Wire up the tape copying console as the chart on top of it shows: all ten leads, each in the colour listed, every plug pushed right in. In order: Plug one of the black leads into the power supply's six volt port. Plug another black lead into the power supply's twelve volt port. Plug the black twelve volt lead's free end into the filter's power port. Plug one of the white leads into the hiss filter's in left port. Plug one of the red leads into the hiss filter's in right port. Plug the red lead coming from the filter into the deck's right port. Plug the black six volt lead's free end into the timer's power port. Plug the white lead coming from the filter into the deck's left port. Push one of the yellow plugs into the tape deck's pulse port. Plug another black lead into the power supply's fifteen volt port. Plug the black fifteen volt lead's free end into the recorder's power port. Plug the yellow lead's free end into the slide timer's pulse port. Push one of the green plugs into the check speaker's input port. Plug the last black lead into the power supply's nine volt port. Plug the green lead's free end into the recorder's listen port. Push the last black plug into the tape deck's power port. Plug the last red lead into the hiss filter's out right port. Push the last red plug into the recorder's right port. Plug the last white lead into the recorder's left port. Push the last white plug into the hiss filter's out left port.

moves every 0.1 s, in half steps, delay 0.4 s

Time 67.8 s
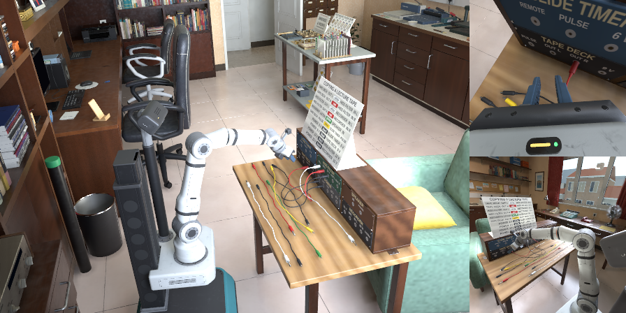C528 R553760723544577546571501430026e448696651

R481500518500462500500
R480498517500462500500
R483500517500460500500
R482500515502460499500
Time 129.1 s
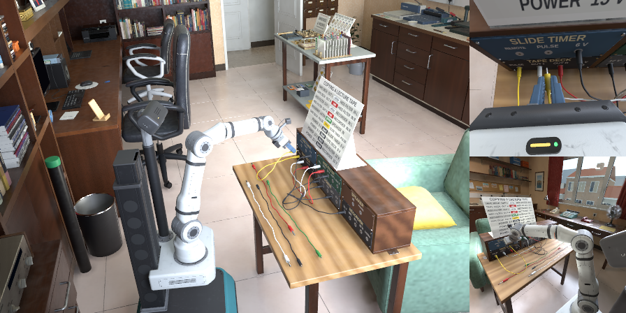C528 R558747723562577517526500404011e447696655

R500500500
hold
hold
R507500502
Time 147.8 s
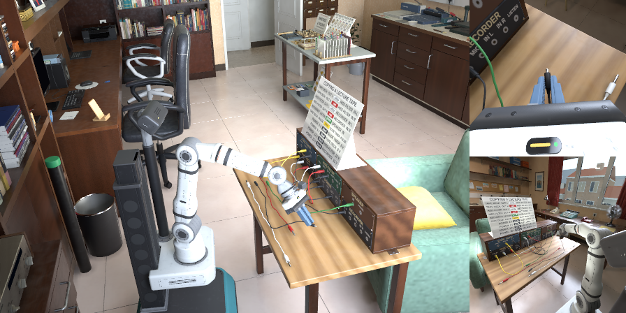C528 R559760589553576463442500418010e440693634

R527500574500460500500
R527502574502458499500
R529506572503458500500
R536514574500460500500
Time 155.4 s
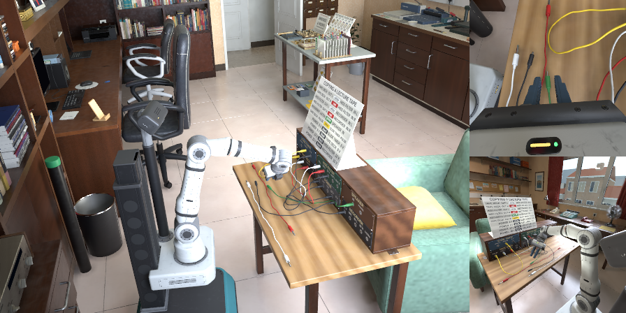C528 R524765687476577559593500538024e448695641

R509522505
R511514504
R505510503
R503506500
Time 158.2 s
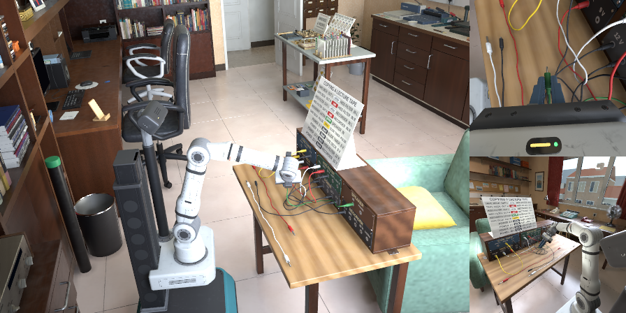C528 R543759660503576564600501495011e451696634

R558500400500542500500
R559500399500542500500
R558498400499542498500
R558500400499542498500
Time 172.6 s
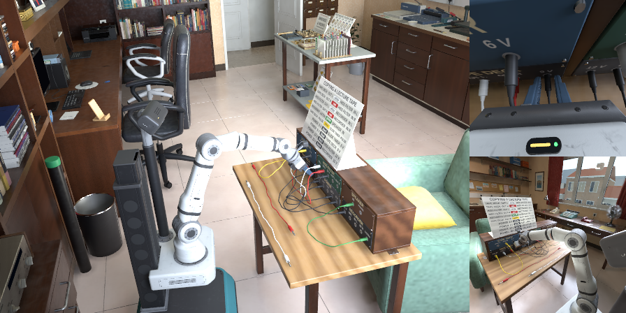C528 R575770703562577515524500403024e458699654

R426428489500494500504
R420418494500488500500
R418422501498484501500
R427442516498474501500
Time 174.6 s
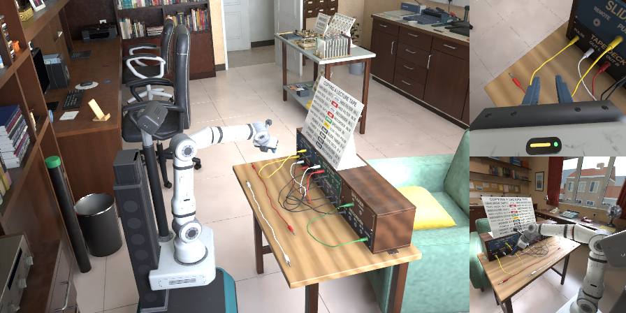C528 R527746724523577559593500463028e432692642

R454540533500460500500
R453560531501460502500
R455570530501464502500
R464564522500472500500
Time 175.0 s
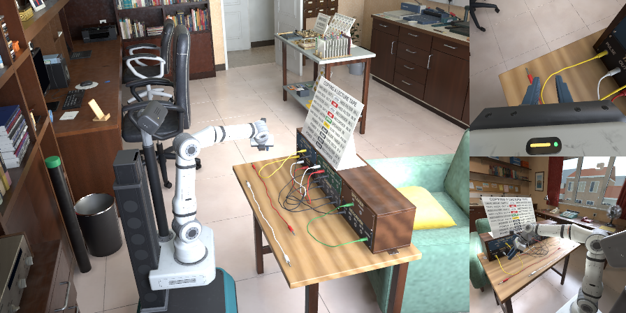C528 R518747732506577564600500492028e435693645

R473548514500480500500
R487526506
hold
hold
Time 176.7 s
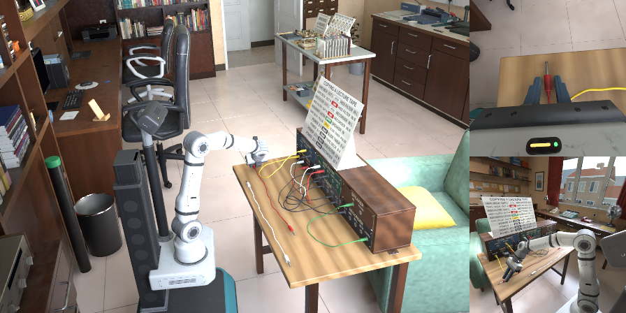C528 R505777742484576562597500525024e445696654

hold
hold
hold
hold
hold
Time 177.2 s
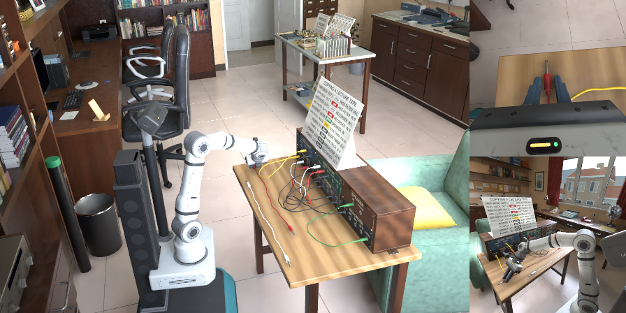C528 R505778742484576563597500525023e446696654

hold
R500476497
R505452491500502500500
R520432471500512500500
R535430448500524500500
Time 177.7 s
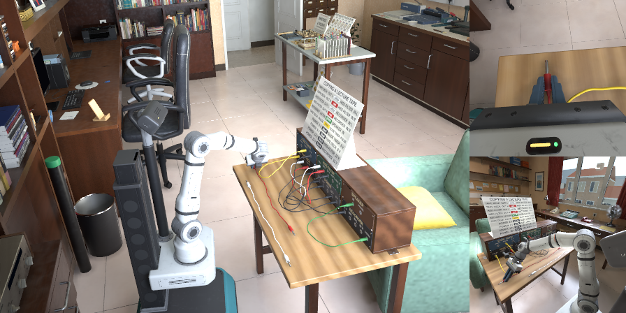C528 R505778742484576563597500525012e446696654

R547438428500532500500
R552452415500536500500
R555468410500538500500
R554476406499540498500
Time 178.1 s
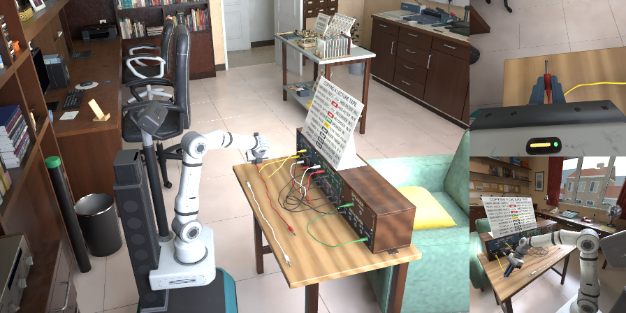C528 R508768738488576563598500519012e443695651

R553486407497540500500
R552488405498540501500
R553490404500538500500
R553488404499540498500
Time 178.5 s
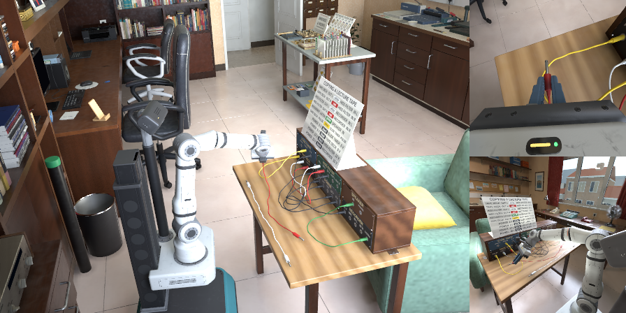C528 R519759721504576565600500493012e435693644

R553488404499540498500
R552490403498540501500
R552490403498540501500
R552488403499540498500
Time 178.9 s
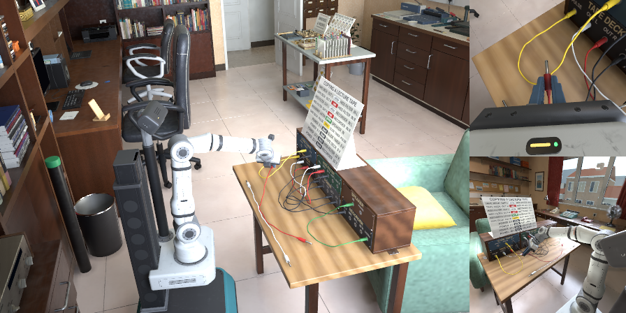C528 R530756701521576561594500466012e430692640

R552488403499540498500
R552488403500540500500
R551488401500540500500
R551488401499540498500
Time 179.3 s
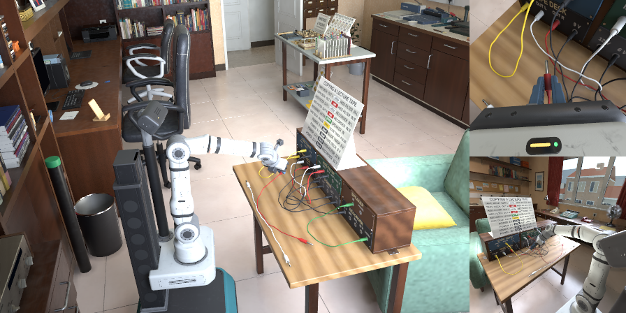C528 R540754681537577552581501441012e427692638

R551488401497540500500
R553490401498540501500
R559488405500540500500
R568490413499538498500
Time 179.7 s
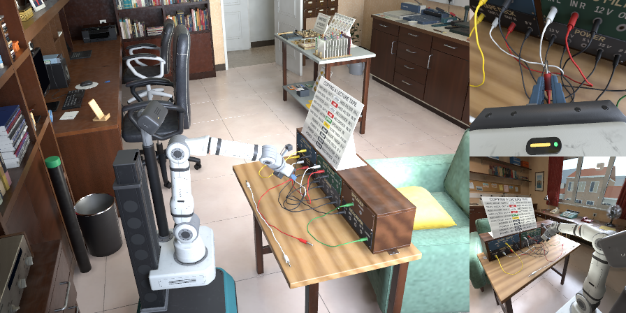C528 R551751661550577540561501421012e428692638

R581492435499530498500
R592496460500522500500
R579504486500512500500
R555508501499506498500
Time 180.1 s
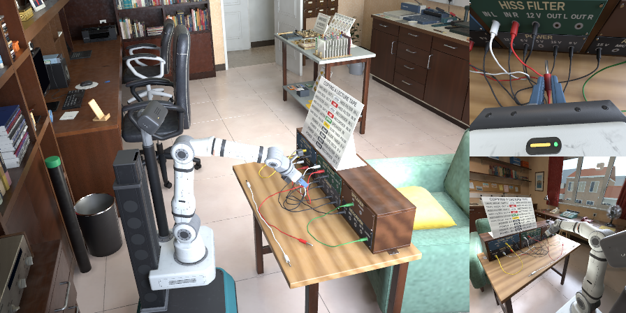C528 R562749641559577524537501407012e434692637

R527506504
hold
R500500500
hold
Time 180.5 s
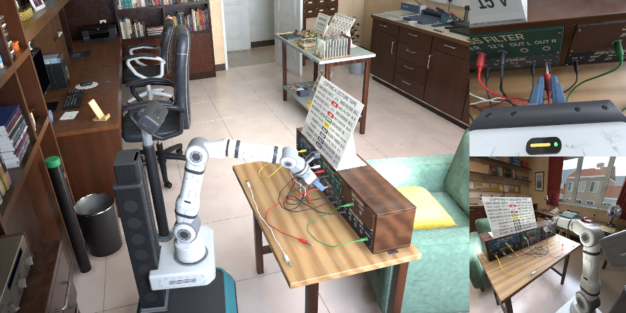C528 R578749634562577516524500403012e448695635

hold
R508500504
R517502504501502502500
R517502504
R513500503
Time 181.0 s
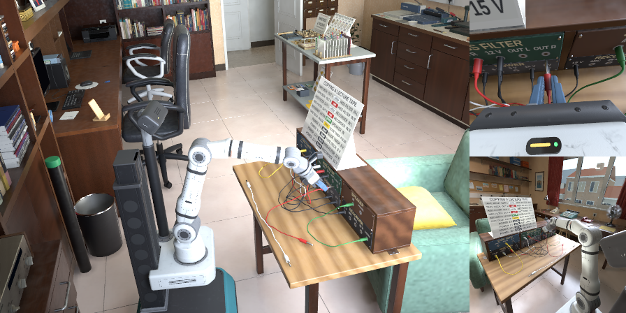C528 R581749635562577515524500403012e451696635

R511498504
R514500504
R515498503
R517500504
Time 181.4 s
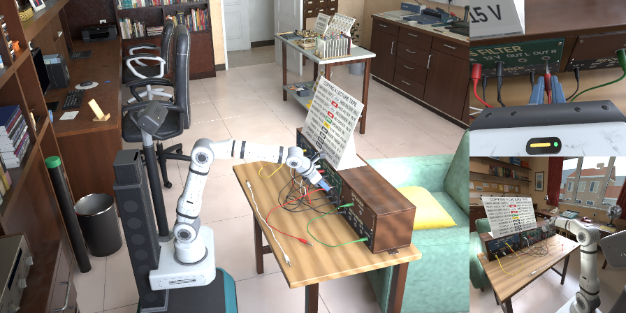C528 R583749635562577515523500403012e454697635

R519500505
R519500505
R524500506
R521500506
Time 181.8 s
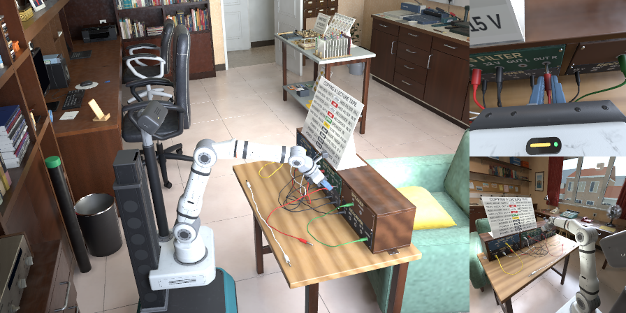C528 R586749636562577515523500403012e456697635

R526500507
R530500509
R532500507
hold
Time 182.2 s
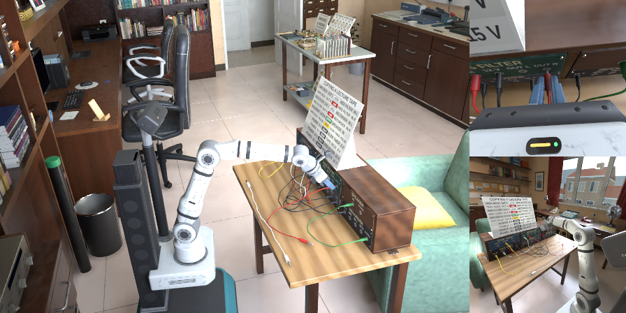C528 R589749637561578515523500403012e460699635

hold
hold
R507498502
R504498502499500496514
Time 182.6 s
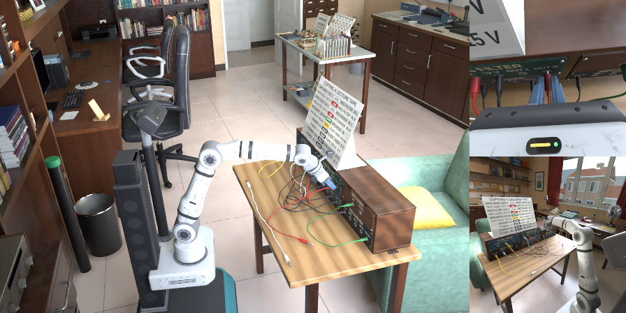C528 R591750637561578515523501403012e462700635

R503498500
hold
hold
R497498500
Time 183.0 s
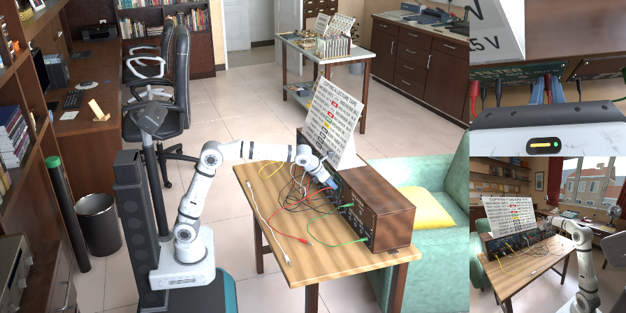C528 R591750637561578515523500403012e463700635

R482486497
R465474490500502500500
R446470472500510500500
R437480456500518500503
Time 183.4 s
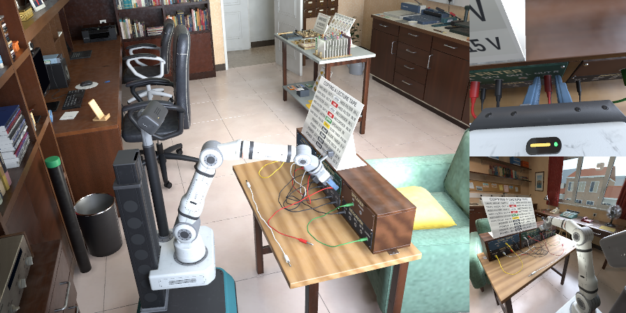C528 R592749637562577515523500403026e462700635

R439500442500528500500
R445518434500534500500
R453530430501536502500
R451530431500538500500
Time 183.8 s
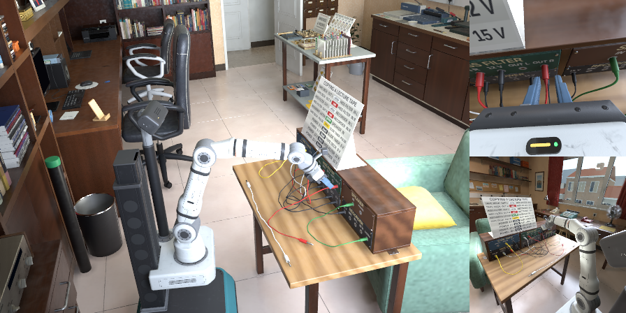C528 R584745634563577512519500402026e456697635

R451532429500538500500
R450530430500538500500
R450530430500538500500
R450530433498538501500
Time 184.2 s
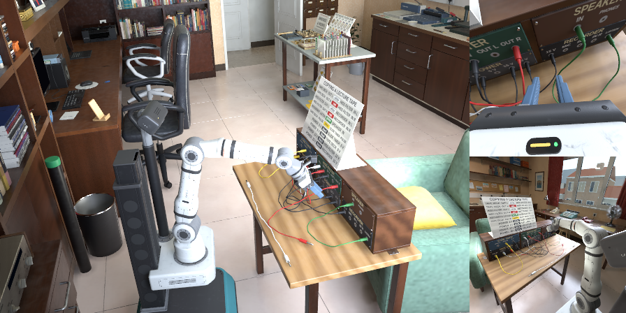C528 R573748620564577497495500400029e444694635

R450530430498538501500
R450530430500536500500
R451528434500536500500
R455526439500534500500
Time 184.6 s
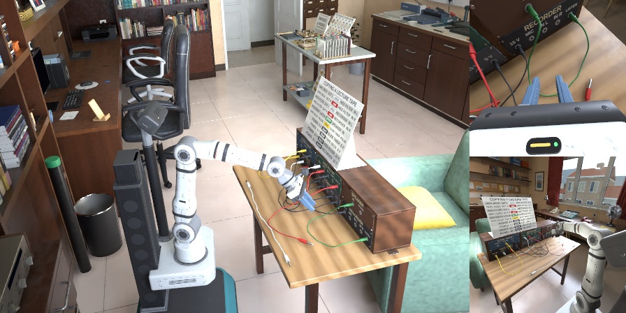C528 R562755606561577480469501405029e437693635

R465520454498526501500
R476514468498518501500
R487506485
hold
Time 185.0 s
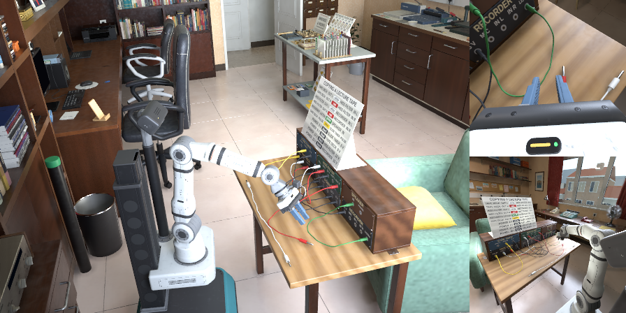C528 R552761592554577465446501416029e433692635

R499500498
hold
R502504499500500500495
R505518496500496500500
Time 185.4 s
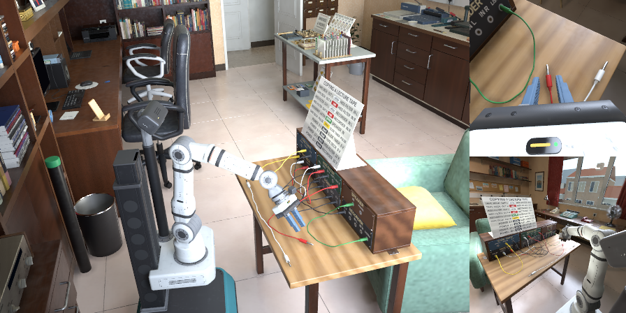C528 R548764586550577459437500422029e433692635

R511536491500492500500
R512550490500492500500
R511554494500494500500
R506548498
R502534499
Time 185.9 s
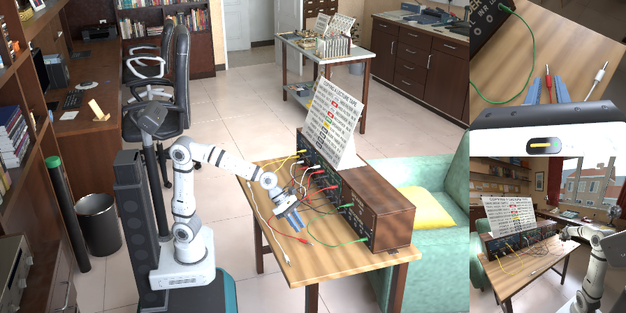C528 R548765585550577460438500422024e433692635

R500518500
hold
R500500500
R500500500500500500476
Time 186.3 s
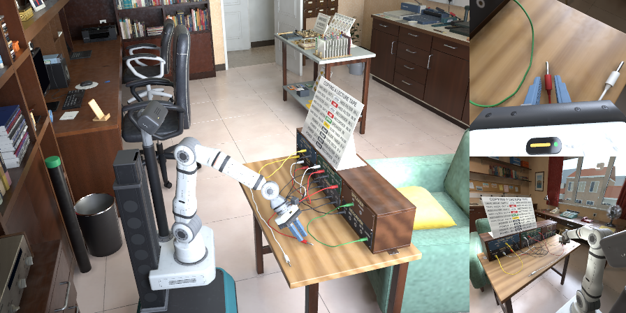C528 R550775584552577462441500419024e438693633

hold
hold
hold
hold
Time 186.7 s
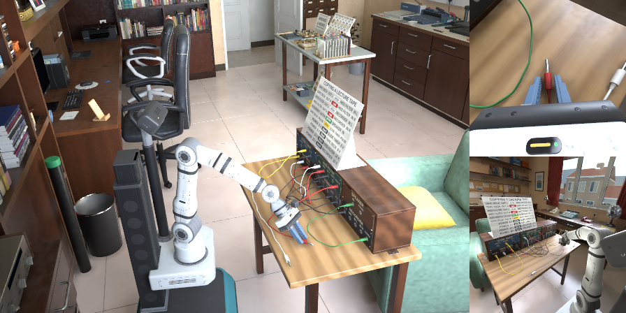C528 R550778584552577462441500419024e439693633

hold
R500478500500498500500
R503454500500496500500
R516434497500488500500
R535432495500478500500
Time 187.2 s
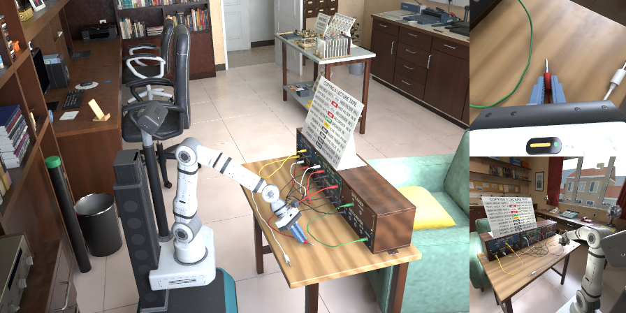C528 R550778584552577462441500419013e439693633

R549440493500470500500
R555454494500466500500
R556472493500464500500
R556486493500462500500
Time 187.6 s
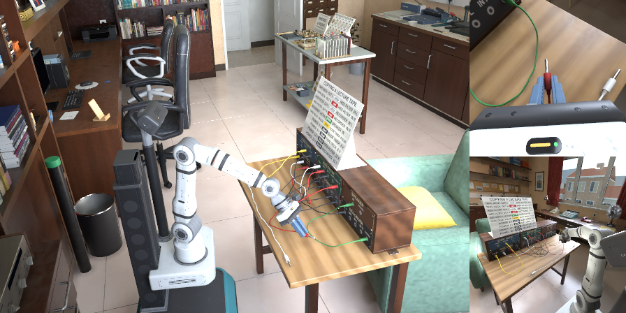C528 R553768584554577465446500416013e437693633

R556494493500462500500
R557498494499462498500
R556502495499462498500
R555510494499464498500
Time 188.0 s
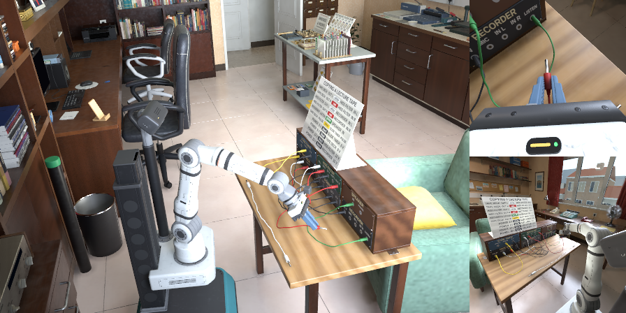C528 R564760582560577479468500405013e443694630

R555518494500464500500
R555528494500464500500
R556536495502466499500
R556538498500472497500
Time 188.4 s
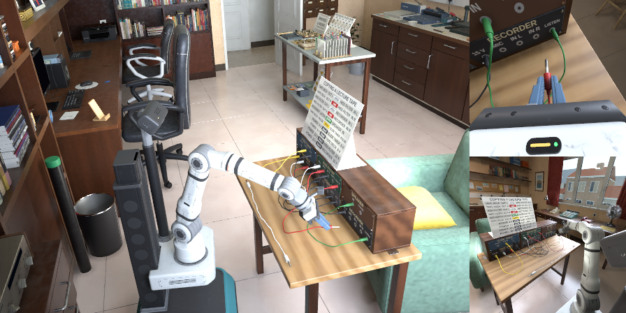C528 R575760581564577496494500400013e453697624

R550530500499482498500
R539518507500492500500
R522506505
R508502504
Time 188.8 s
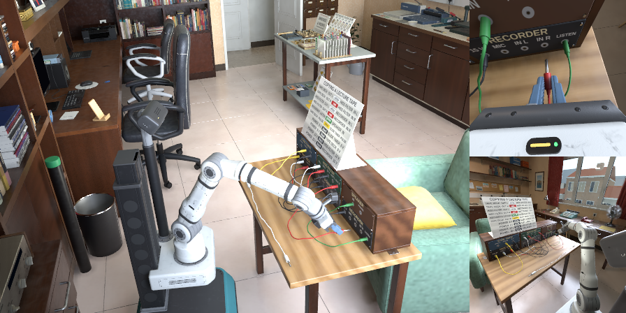C528 R587766580563577512518500402013e466704616

hold
hold
R507500502
R514500504
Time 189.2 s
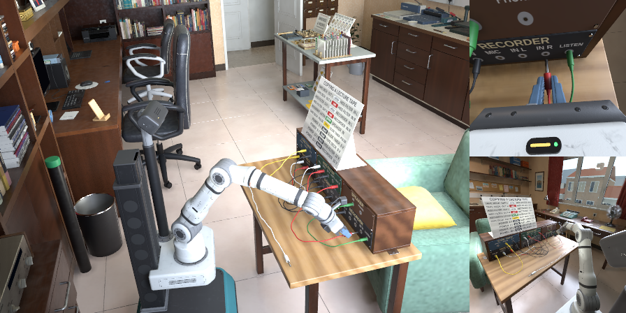C528 R594770581562577516524500403013e475709613

R515500506
R511500504
R510500502
R513500503
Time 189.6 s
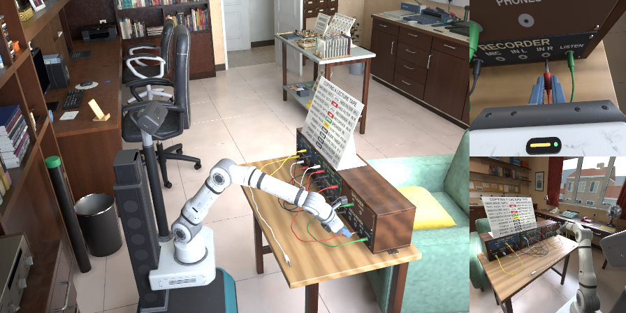C528 R595770581562577516524500403013e475710613

R517498504
R519500505
R519500505
R521500506
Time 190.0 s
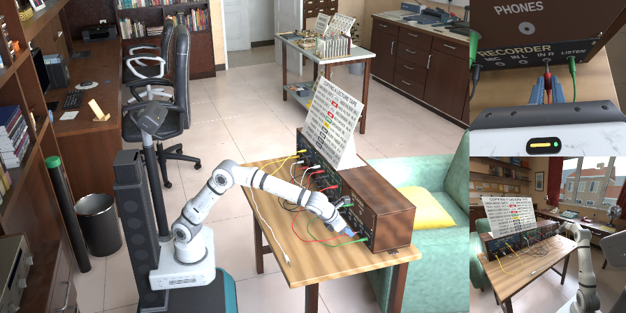C528 R597770582562577516524500403013e477711613

R524500506
R524500506
R528500508
R528500508
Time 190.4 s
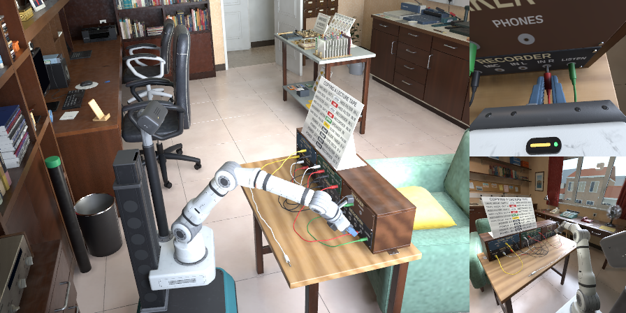C528 R601770583562577516524500403013e480713612

hold
R515500506
hold
hold
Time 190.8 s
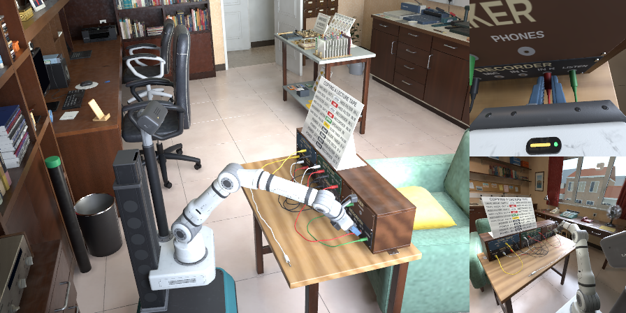C528 R604770583561578515524500403013e482715612

R508500504
R504500502500500497514
R503500503
R503500503500500497500
R500500500
R496496498
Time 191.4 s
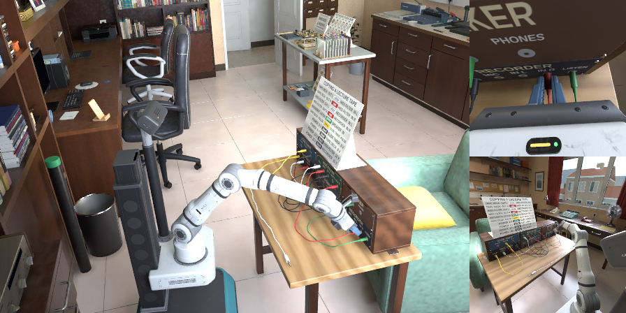C528 R604770584561578515524500403013e483715612

R482484494
R463468489500502500500
R443456485500512500500
R432456481500522500500
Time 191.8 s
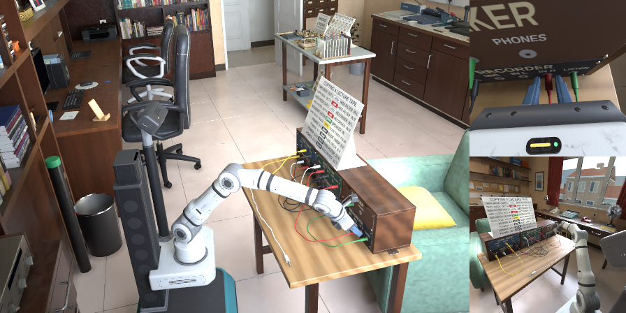C528 R604770584562577515524500403027e483715612

R432466481500532500500
R439480480500538500500
R446492482500540500500
R446496482500540500500
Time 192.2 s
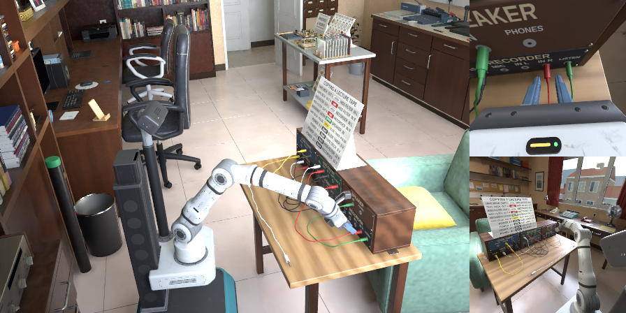C528 R596763581563577512519500402027e476710613

R445500481501540502500
R443500482501540502500
R443500482498540501500
R443500482498540501500
